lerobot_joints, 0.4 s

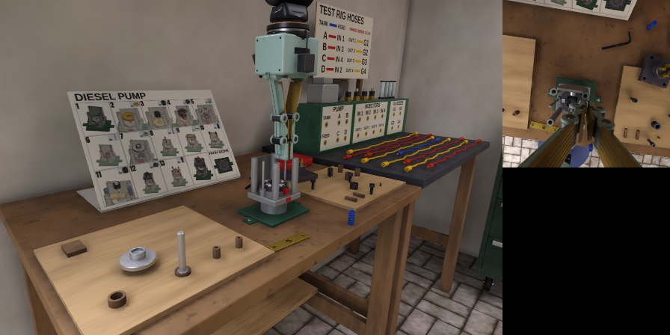R joints 10 22 123 0 35 -11, 614 -103 133, 0 0 -100, 3 -100 0, 3. Torso joints 50. Camera 141 435 283, 71 -65 -26, -68 -74 1
{"j1.pos": 10.0, "j2.pos": 22.4, "j3.pos": 122.9, "j4.pos": -0.1, "j5.pos": 34.8, "j6.pos": -11.4, "grip.pos": 2, "t1.pos": 49.9}

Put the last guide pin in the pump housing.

{"j1.pos": 10.0, "j2.pos": 23.0, "j3.pos": 123.4, "j4.pos": -0.1, "j5.pos": 33.6, "j6.pos": -11.4, "grip.pos": 0, "t1.pos": 49.9}
